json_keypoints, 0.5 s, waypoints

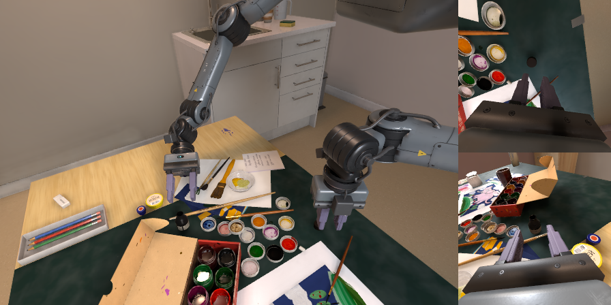R 514 51 51, 5 92 -39, 100 -5 0, 49. L 173 193 55, 0 -1 -100, -98 20 0, 26. Base. Camera 402 524 527, -4 -80 -59, -99 11 -7
{"right": {"points": [507.7, -59.0, 98.2, 479.3, 53.0, 50.9, 548.3, 49.4, 51.2]}, "left": {"points": [173.2, 194.3, 175.2, 150.2, 197.9, 55.2, 195.8, 188.7, 55.2]}, "base": [0.0, 0.0, 0.000]}

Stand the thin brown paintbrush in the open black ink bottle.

{"right": {"points": [504.1, -122.5, 135.0, 475.2, -10.6, 87.8, 544.1, -14.0, 87.8]}, "left": {"points": [152.9, 246.1, 171.7, 135.2, 261.2, 51.8, 170.2, 230.6, 51.7]}, "base": [-0.1, 0.2, 0.000]}
